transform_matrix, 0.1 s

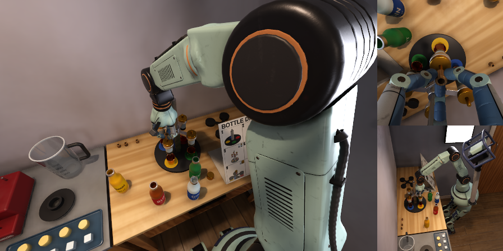R 442 107 233, 0 1 -100, 92 40 0, 12, tips 0 -13 146, 13 8 146, -12 7 146. Base. Camera 45 179 712, 63 -26 -73, -39 -92 0
matrix: -0.401 0.916 -0.001 0.442 0.916 0.401 0.005 0.107 0.005 0.001 -1.000 0.233; gripper: 0.012; thumb: 0.000 -0.013 0.146; index: 0.013 0.008 0.146; middle: -0.012 0.007 0.146
base: 0.000 0.000 0.000

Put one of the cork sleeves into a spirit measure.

matrix: -0.401 0.916 0.002 0.442 0.916 0.401 0.014 0.107 0.012 0.007 -1.000 0.228; gripper: 0.000; thumb: 0.000 -0.001 0.140; index: -0.002 -0.001 0.136; middle: 0.003 -0.001 0.136
